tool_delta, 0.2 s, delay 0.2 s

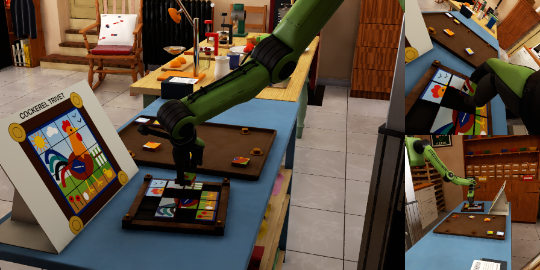R -39 536 1070, 0 100 3, 29 -3 96, 40, tips 15 19 124, 24 74 125, 7 74 125, -10 43 55. Base. Camera 605, 0 37 93, 100 -1 0

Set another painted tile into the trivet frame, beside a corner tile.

R500501500500500500485t501512498i500494499m500494498r500500500 B506501598
